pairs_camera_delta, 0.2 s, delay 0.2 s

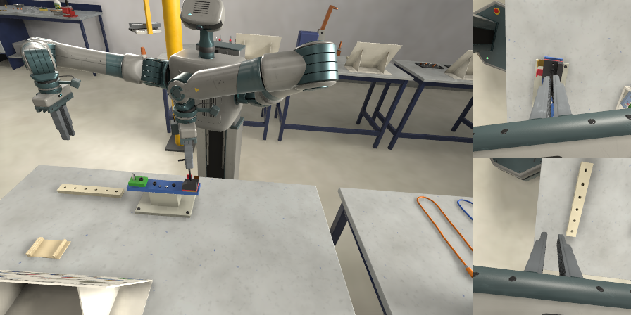R -614 -84 924, -6 80 59, -4 59 -81, 21. L -157 20 841, -6 80 59, 23 59 -78, 5. Base. Camera 724, 6 -80 -59

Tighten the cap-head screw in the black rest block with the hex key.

R: position x=+0 y=+0 z=+0 | L: position x=+1 y=+1 z=-1 rotation rx=+3.5 ry=-47.1 rz=-34.1 grip=-5 | base forward=+0 left=+0 turn_left=+0.0
